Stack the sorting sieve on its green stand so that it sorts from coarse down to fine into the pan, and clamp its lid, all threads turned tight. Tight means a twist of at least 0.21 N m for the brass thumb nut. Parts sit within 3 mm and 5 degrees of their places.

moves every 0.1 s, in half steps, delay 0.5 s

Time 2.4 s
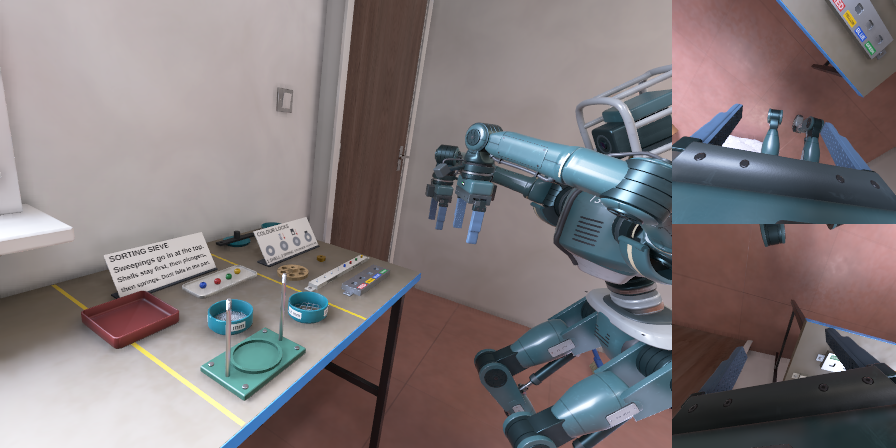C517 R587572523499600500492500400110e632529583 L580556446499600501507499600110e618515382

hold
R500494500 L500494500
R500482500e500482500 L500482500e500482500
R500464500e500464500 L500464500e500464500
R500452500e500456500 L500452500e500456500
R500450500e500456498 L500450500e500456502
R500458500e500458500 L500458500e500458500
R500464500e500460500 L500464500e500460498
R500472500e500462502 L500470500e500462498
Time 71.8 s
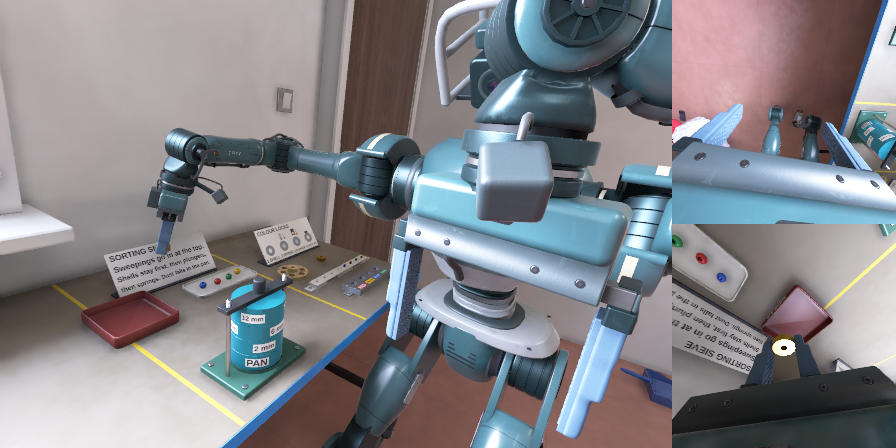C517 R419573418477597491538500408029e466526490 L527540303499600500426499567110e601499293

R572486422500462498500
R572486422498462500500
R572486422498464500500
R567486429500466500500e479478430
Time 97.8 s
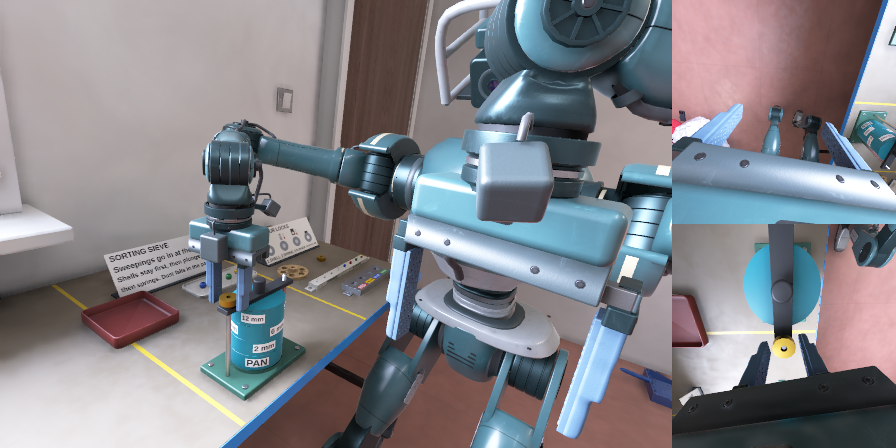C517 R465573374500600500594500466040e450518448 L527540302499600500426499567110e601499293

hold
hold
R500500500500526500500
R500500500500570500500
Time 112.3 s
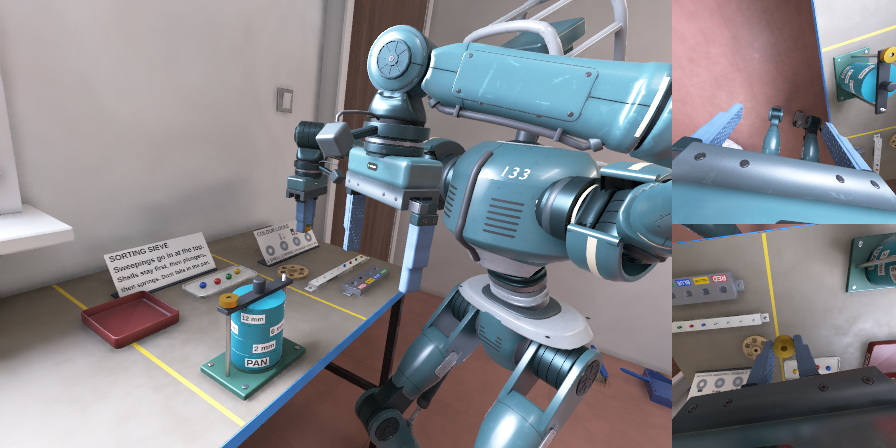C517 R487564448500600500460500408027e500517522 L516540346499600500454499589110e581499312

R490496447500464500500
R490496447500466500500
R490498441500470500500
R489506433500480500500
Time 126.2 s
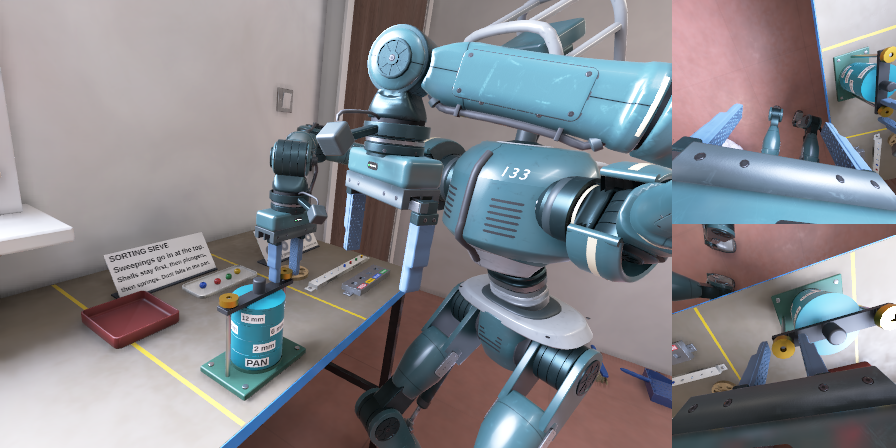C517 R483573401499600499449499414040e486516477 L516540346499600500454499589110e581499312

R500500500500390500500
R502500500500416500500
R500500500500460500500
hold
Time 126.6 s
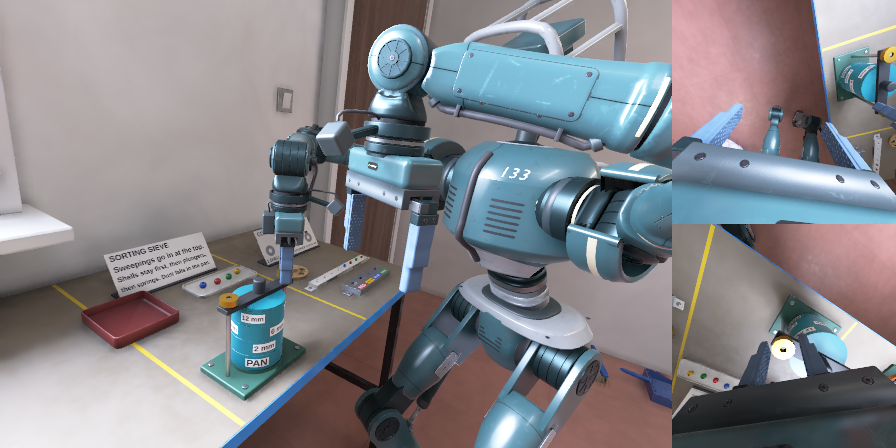C517 R483573401500600499529499404040e486517477 L516540346499600500454499589110e581499312

hold
R500500500500500500482
hold
hold
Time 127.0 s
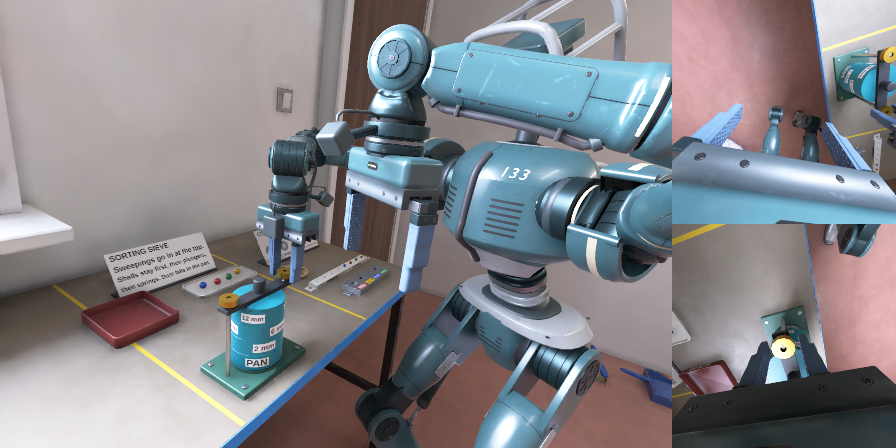C517 R483573401501600500583499444040e486519477 L516540346499600500454499589110e581499312

hold
hold
hold
R500500500500524500500
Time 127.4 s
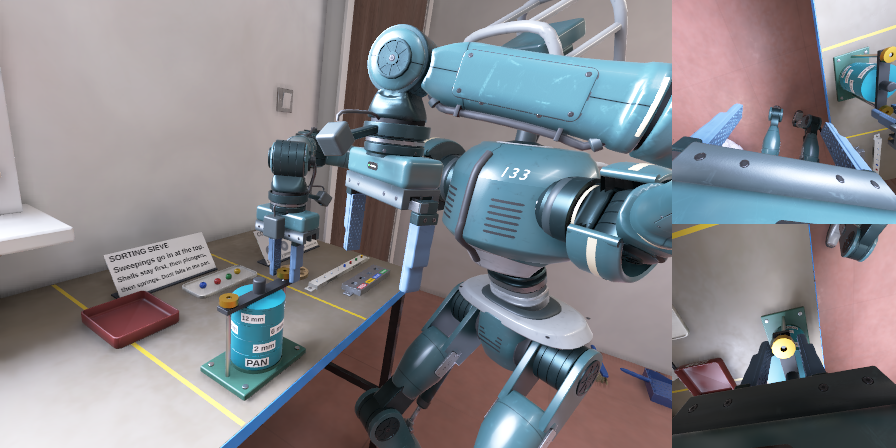C517 R483573401501600500584499446032e485519477 L516540346499600500454499589110e581499312

R500500500500566500500e500492502
R500500500500594500500
R500500498500602500500
R500500498500602500500
R500500498500604500500e502488498
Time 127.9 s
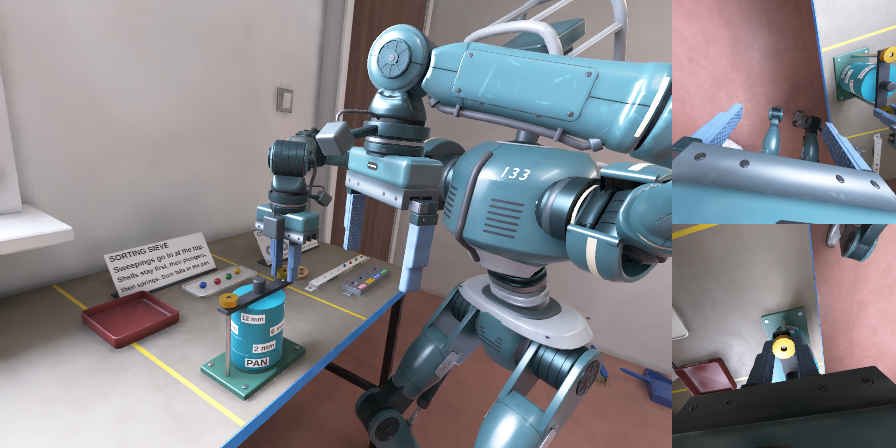C517 R483573401501600500580499440027e485519477 L516540346499600500454499589110e581499312

R500500498500604500500
R500500498502602500500
R500500498502602500500
R500500498500602500500
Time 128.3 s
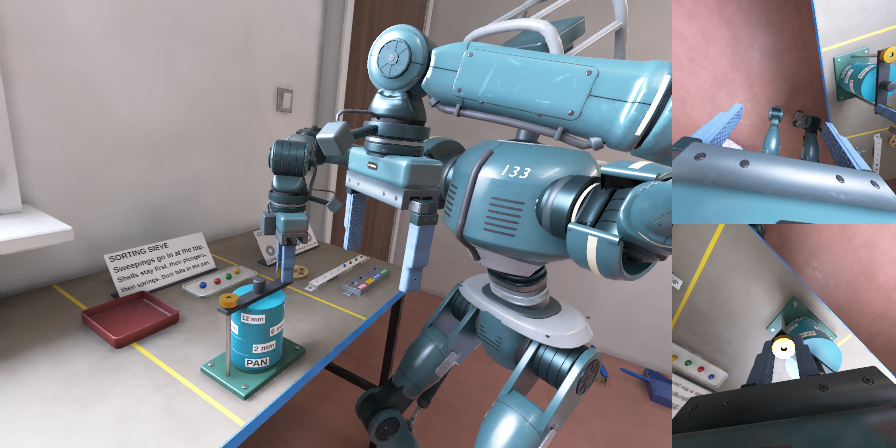C517 R483573401500600499527499404027e486518477 L516540346499600500454499589110e581498312

R500500498500604500500
R500500498500604500500e502488498
R500500498500604500500
R500500498500604500500
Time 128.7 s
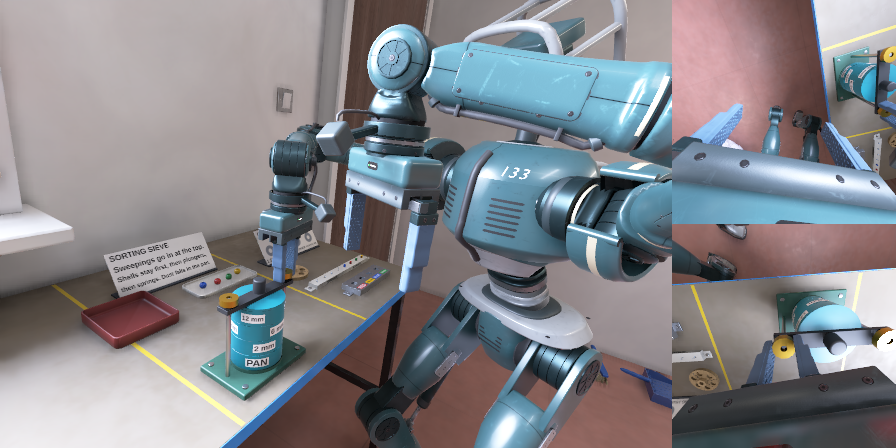C517 R483573401500600499452499412027e486516477 L516540346499600500454499589110e581499312

R500500498500604500500
R500500498502602500500
R500500498502602500500e503484494
R500500498500604500500
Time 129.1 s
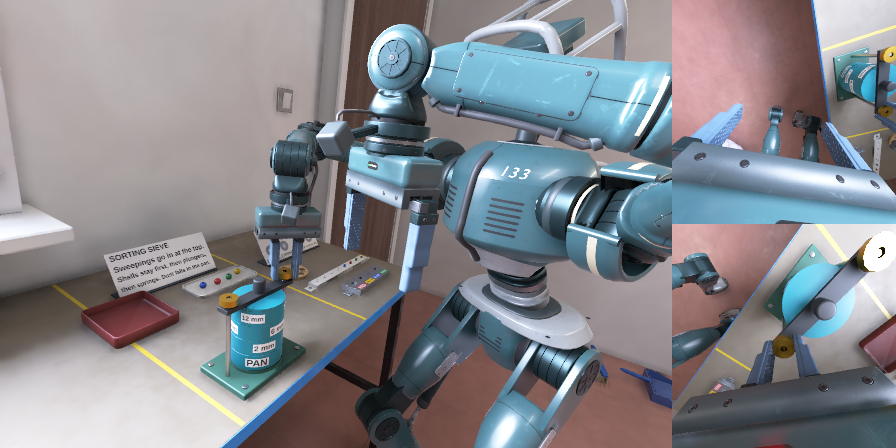C517 R483573401499600499404499472027e486515477 L516540346499600500454499589110e581499312

R500500498500604500500
R500500498500602500500
R500500498500602500500
R500500498502604500500
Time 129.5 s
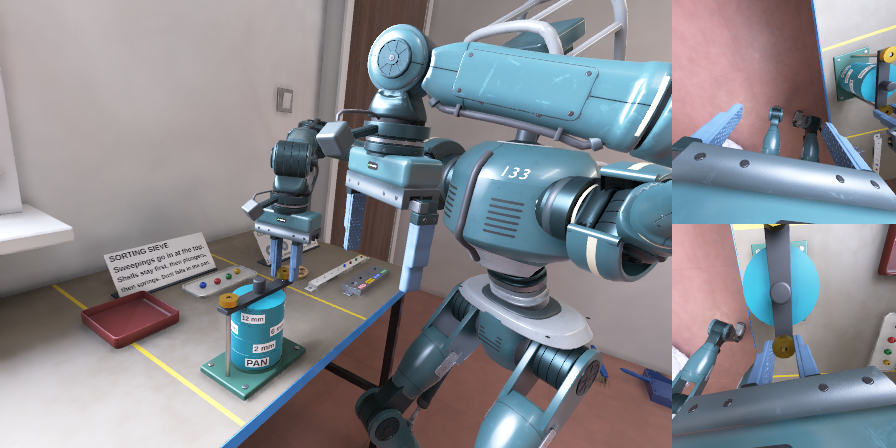C517 R483573401499600500412499548027e486514477 L516540346499600500454499589110e581499312

R500500498502604500500
R500500498502604500500
R500500498502602500500e504484496
R500500498502602500500
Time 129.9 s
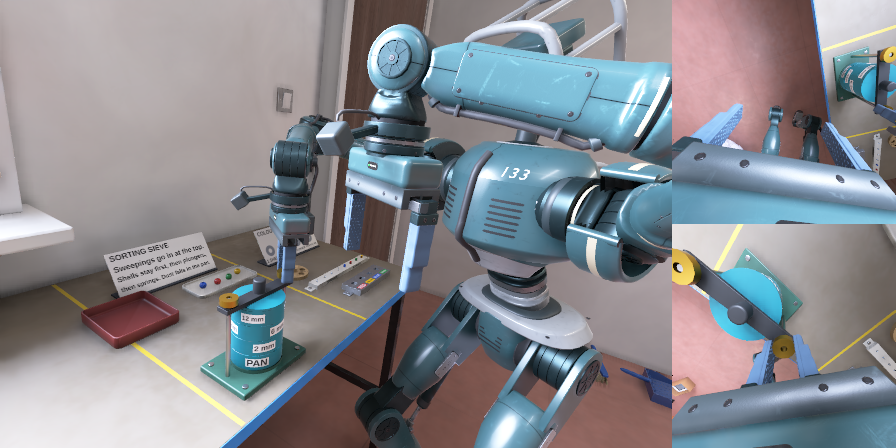C517 R483573401499600501472499596027e487511476 L516540346499600500454499589110e581499312

R500500498502602500500
R500500498502602500500
R500498498500580500500
R500498498500538500500
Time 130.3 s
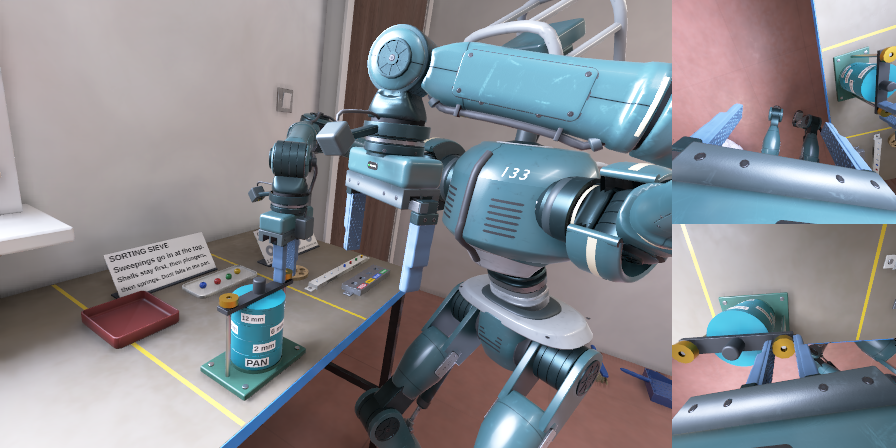C517 R483573401500600501549499587027e487509476 L516540346499600500454499589110e581499312

hold
hold
R500498498500500498513
hold
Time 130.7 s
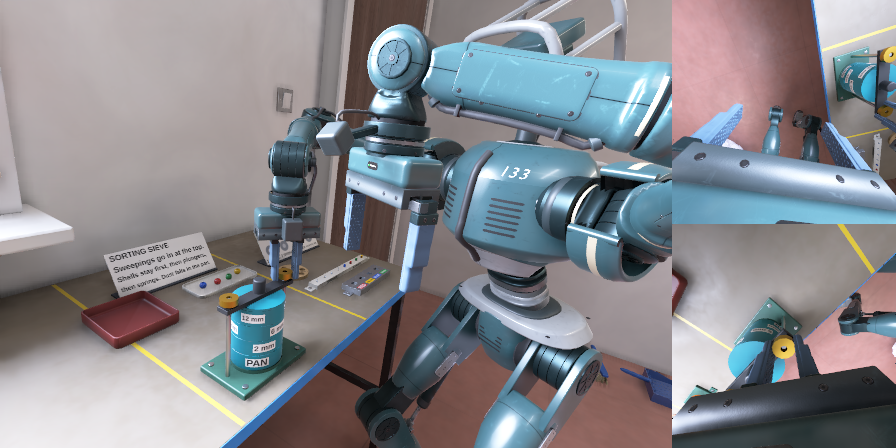C517 R483573401500600501595499530027e488507475 L516540346499600500454499589110e581499312

hold
hold
R500502502500492500500
R500502502500454500500
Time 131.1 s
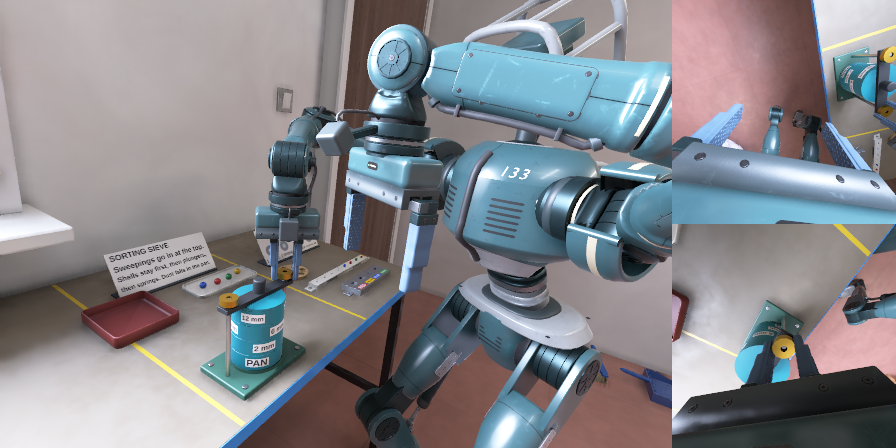C517 R483573401500600501598499520027e488506475 L516540346499600500454499589110e581499312

R500500502500412500500
R500500500498394500500e498506500
R500500500498390500500
R500500500500390502500
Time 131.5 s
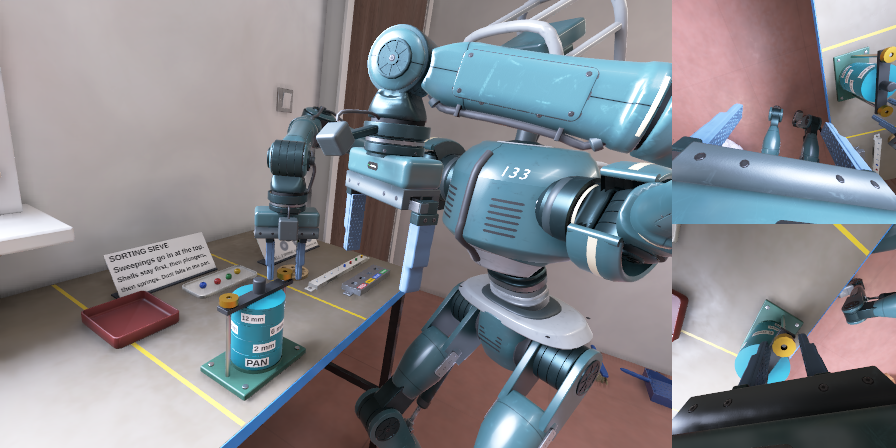C517 R483573401501600500598499521040e488506475 L516540346499600500454499589110e581499312

R500500500500390500500
R500500500500390500500
R498500500498392500500
R500500500498390500500
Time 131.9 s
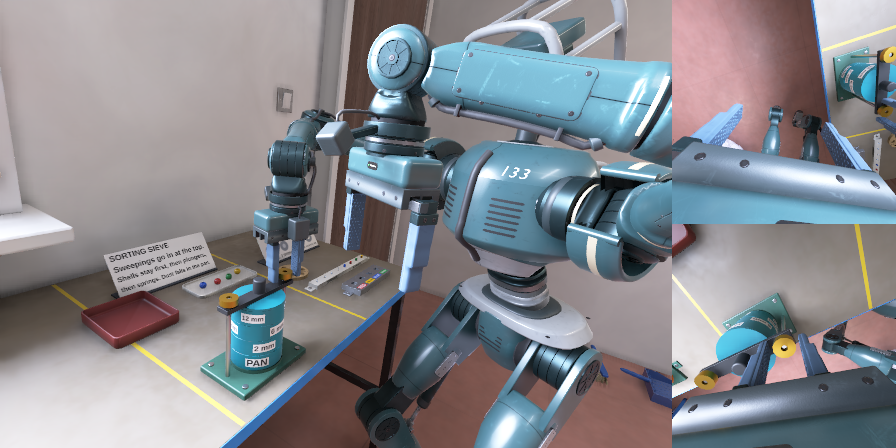C517 R483573401501600501565499576040e488508475 L516540346499600500454499589110e581498312

R500500500500390500500e500502502
R500500500500390500500
R500500500500390500500
R500500500498390500500
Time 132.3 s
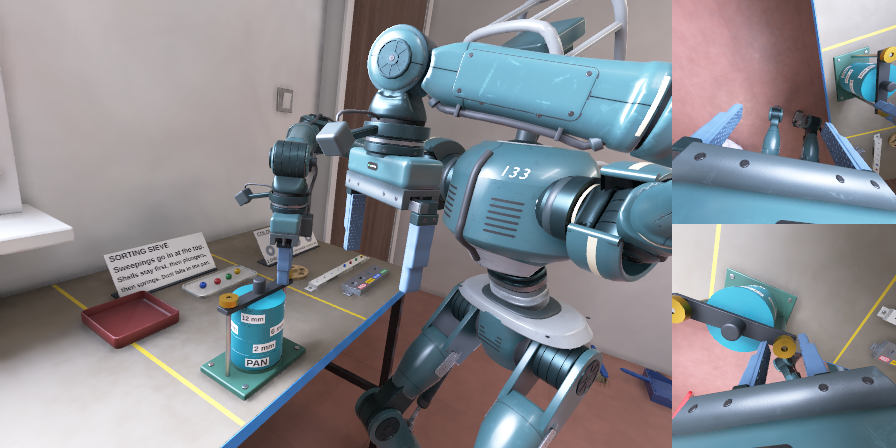C517 R483573401500600501476499597040e487511476 L516540346499600500454499589110e581498312

R500500500498390500500
R500500500500392500500
R500502500500390500500
R500500500500390500500e498506502
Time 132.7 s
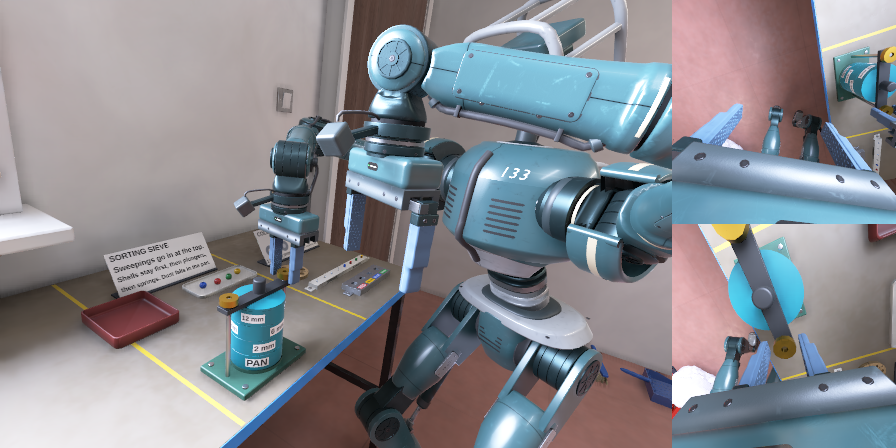C517 R483573401499600500417499556040e487512476 L516540346499600500454499589110e581499312

R500500500500390500500
R500500500500390500500
R500502500500392498500
R500500500500392498500e500504500
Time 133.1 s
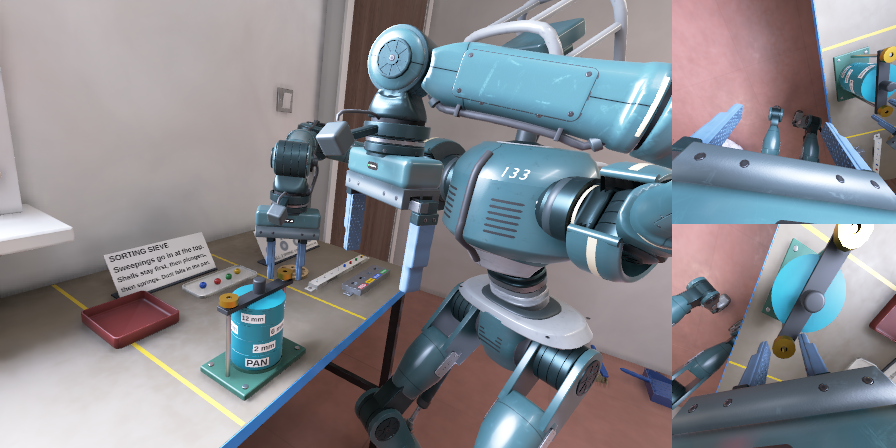C517 R483573401499600500403499477040e486515477 L516540346499600500454499589110e581499312

R500500500498390500500
R500498500498390500500
R500500500500390500500
R500502500500390500500
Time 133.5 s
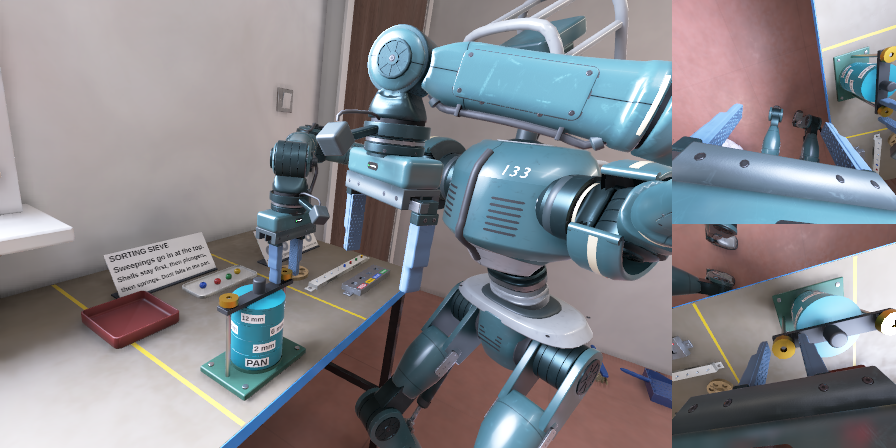C517 R483573401500600499453499412040e486517477 L516540346499600500454499589110e581498312

R500500500500398500500e500502498
R500498500500438500500
R500500500500478500500
hold
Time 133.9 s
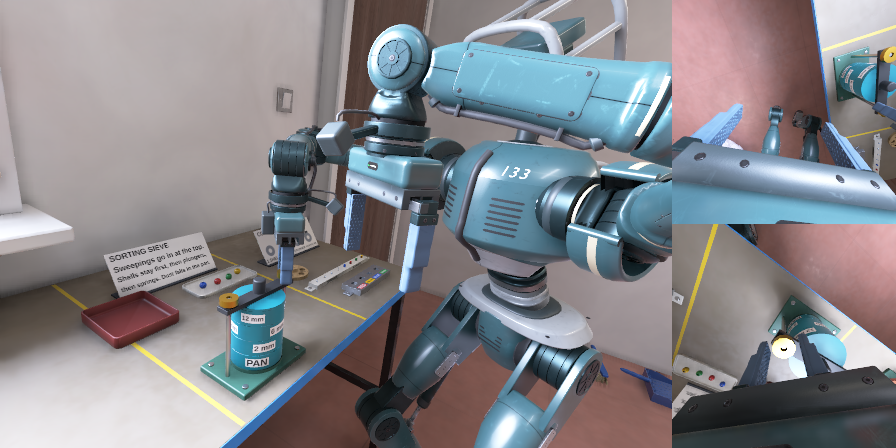C517 R483573401501600499534499406040e486518477 L516540346499600500454499589110e581498312

R500500500500500500482
hold
hold
hold
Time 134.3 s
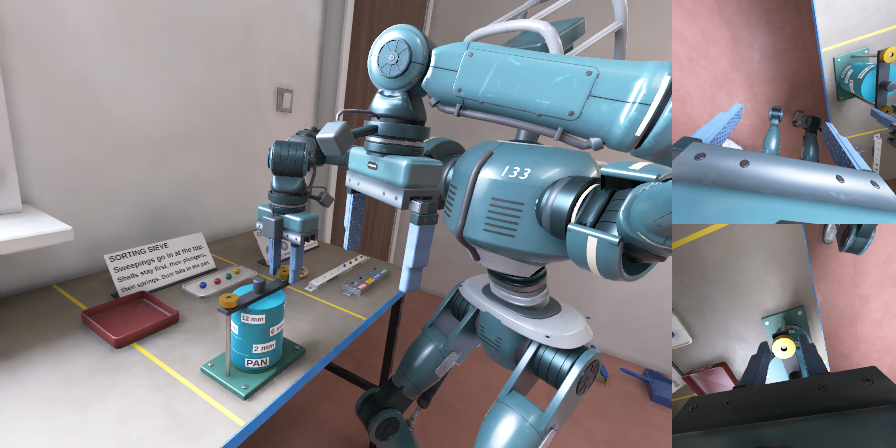C517 R483573401501600500580499441040e485519477 L516540346499600500454499589110e581498312

hold
hold
R500500500500508500500
R500500500500546500500
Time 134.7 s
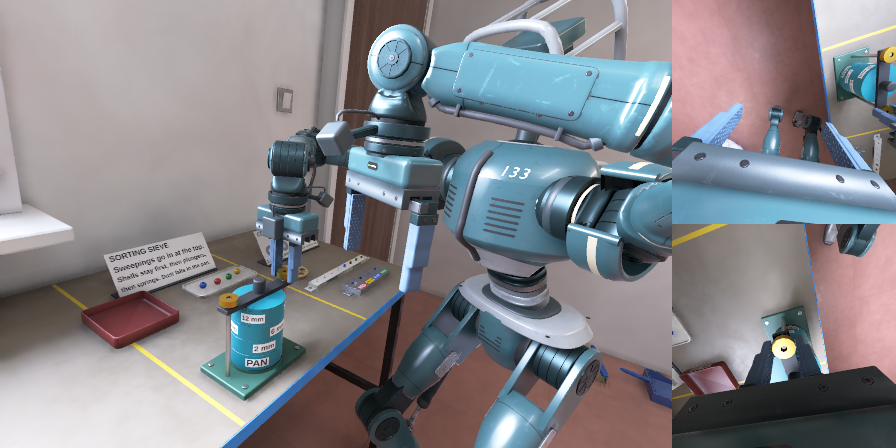C517 R483573401501600500581499441028e485519477 L516540346499600500454499589110e581498312

R500500500500588500500
R500500500500606500500
R500500500500608500500e502486498
R500500498500610500500
R500500498502610500500
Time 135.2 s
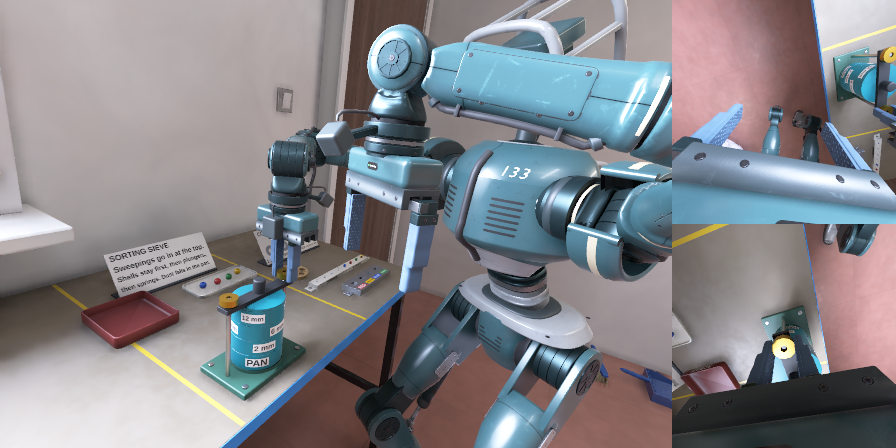C517 R483573401501600500579499439027e485519477 L516540346499600500454499589110e581498312

R500500498502608500500
R500500498502608500500
R500500498500610500500
R500500498500610500500
